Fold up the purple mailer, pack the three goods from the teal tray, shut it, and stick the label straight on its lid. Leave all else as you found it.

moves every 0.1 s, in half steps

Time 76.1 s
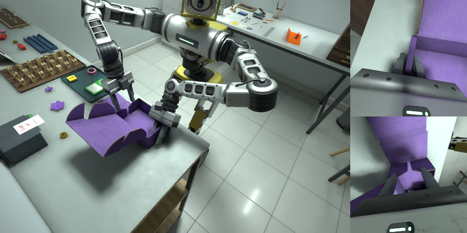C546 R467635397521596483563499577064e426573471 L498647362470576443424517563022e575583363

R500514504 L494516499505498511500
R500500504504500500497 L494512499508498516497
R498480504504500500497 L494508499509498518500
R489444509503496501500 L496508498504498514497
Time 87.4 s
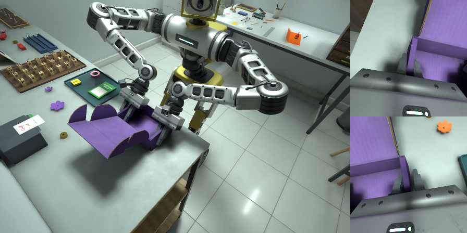C546 R463646388454576454422491562023e437573454 L499647360463577448422504562011e583585362

R499516498502500503500
hold
hold
R499510498499502503497
R499504498
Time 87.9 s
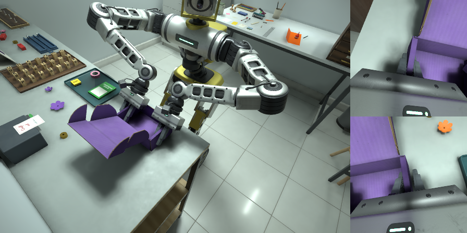C546 R463646388455577455422491562023e438573454 L499647360463577448422504562011e584585362

R496504500500502504497
R496502500
R496502500502502506497
hold
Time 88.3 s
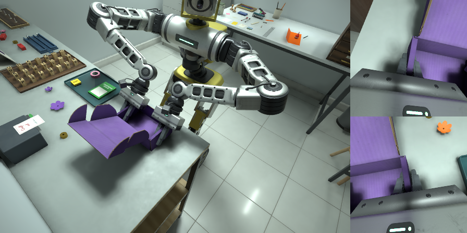C546 R463646388454577455422489562016e438572454 L499647360463577448422504562011e584585362

R497510499503500505497
R496516500503500505500
R494520502503502505497
R492524503503502505500
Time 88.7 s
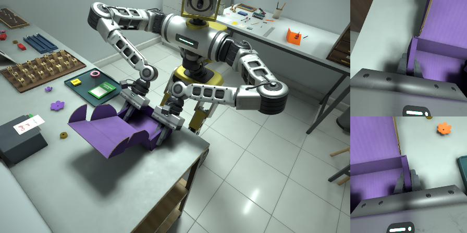C546 R463646388453576456422487561014e439573453 L499647360462577448422504562011e584585362

R492528503504502507500
R493530504507502507500
hold
R493528504
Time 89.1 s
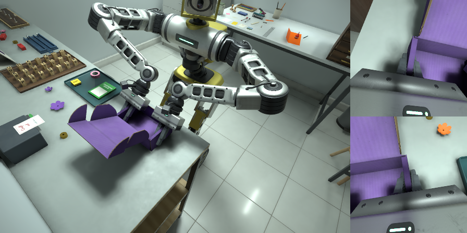C546 R463647388452576456422486561014e439573453 L499647360462577448422504562011e584585362

hold
hold
R493528504504504507510
R492530505504504507508
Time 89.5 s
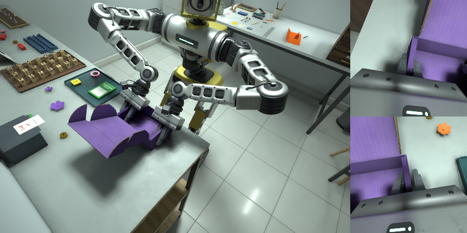C546 R462647388451576457422485561024e439573453 L499647360462577448422504562011e584585362

R492528503504504507500
hold
hold
hold
hold
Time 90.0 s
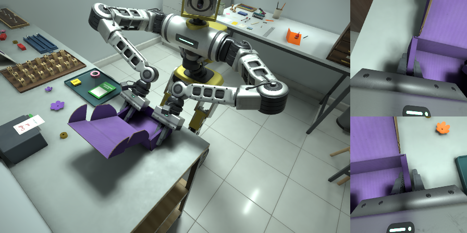C546 R462647388451577459423483561022e440573452 L499647360462577448422504562011e584585362

R496514498492500498540 L498512501501500502529
R500506496487500491540 L497512499498500501500
R498496497485502491540 L497510495494500494500
R499484498487502487529 L495506489492502491500
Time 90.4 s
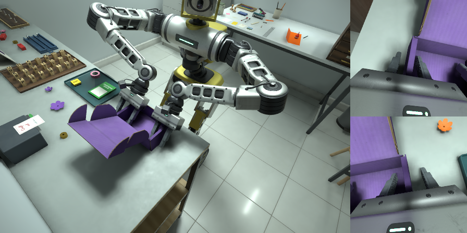C546 R463647388455578455422491562067e437573455 L499647360464577447422506562040e583585362

R506460506504502476500 L494498487497500499500
R516440514522502467500 L498484494507498507500
R522426519532500465500 L506462506522498498500
R518426529540500465500 L513440518537500484500
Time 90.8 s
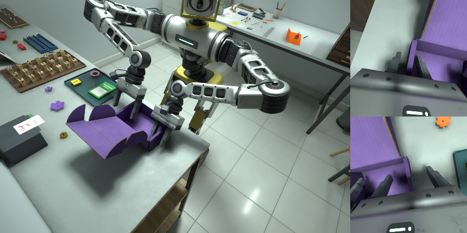C546 R465635391472590466422500563091e434568461 L499643360465581452422503562040e584582363

R493440552543500463500 L518428524542500473500
R467462575543502463500 L520426525540500470500
R444496587535504469500 L526428515537498469500
R441522582525504480500 L536436496537496472500e495468508
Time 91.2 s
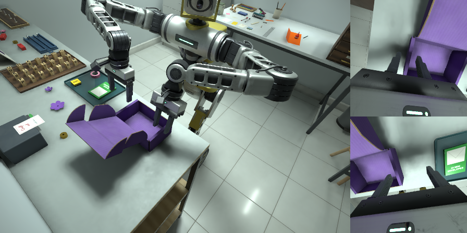C546 R459627405496600494423501564091e427568471 L503627364483596478422500562040e584573364

R460524553514502491500 L547456477529492479500
L555472463519488485500
L561484454512486490500
L561490450510486494500
